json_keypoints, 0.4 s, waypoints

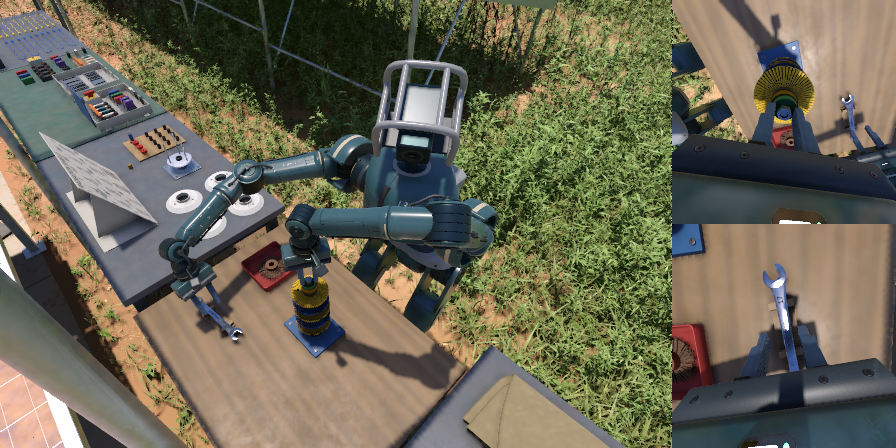R 606 -241 861, -5 37 -93, 99 13 0, 38. L 408 -5 1038, 0 -2 -100, 88 -48 1, 24. Base. Camera 748 479 1836, -47 -52 -72, -73 69 -2
{"right": {"points": [611.9, -285.3, 972.9, 577.2, -245.0, 861.4, 635.1, -237.6, 861.4]}, "left": {"points": [408.6, -3.0, 1158.3, 427.6, -15.7, 1038.5, 389.1, 5.6, 1038.2]}, "base": [0.0, 0.0, 0.000]}

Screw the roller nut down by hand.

{"right": {"points": [611.8, -285.2, 973.0, 577.1, -245.0, 861.5, 635.0, -237.6, 861.4]}, "left": {"points": [409.6, -3.4, 1158.3, 430.8, -5.7, 1038.1, 386.7, -4.9, 1038.4]}, "base": [-0.1, 0.0, 0.000]}
